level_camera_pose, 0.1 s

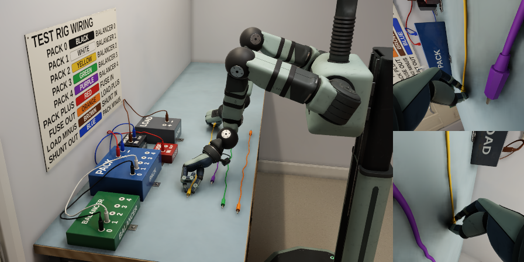R 82 667 1602, 13 71 70, -98 -1 19, 0, tips 13 30 104, 14 49 106, 5 37 60, -8 34 54. L -15 667 1078, -14 71 -69, 98 1 -19, 0, tips 12 -31 105, 13 -52 106, 5 -37 62, -9 -34 55. Base. Camera 678, 0 40 92, 100 -1 0
R520667651513571570402499519000t500500500i500500500m500500500r500500500 L496667520486571431598501481000t500500500i500500500m500500500r500500500 B500500500

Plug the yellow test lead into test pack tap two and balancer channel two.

R520662650519571568404500527000t502513496i502485495m500500497r500500499 L496663520493571430599500490000t502486495i503514494m500500497r500500498
